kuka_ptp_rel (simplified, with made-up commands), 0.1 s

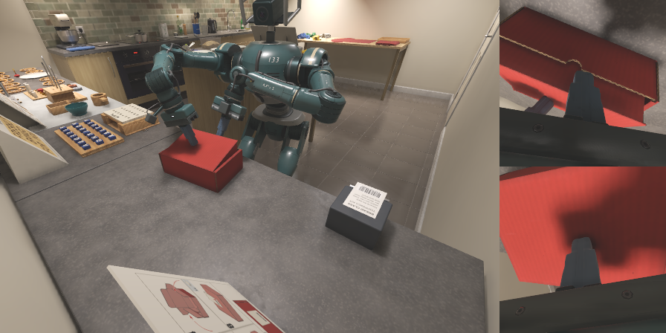R joints 103 13 -106 58 -54 81 38, 553 -29 114, -14 29 -95, 3 -95 -30, 0. L joints 83 26 -75 114 64 -89 88, 461 15 111, 43 -20 -88, -2 97 -23, 0. Torso joints 284. Base. Camera 1038 473 480, -71 -41 -58, -49 87 -1

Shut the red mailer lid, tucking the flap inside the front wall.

R: PTP_REL {A1 -0.55, A2 0.15, A3 -0.17, A4 0.23, A5 -0.28, A6 -0.58, A7 -0.12}
L: PTP_REL {A1 1.44, A2 2.27, A3 0.75, A4 1.17, A5 2.19, A6 -2.58, A7 -1.89}
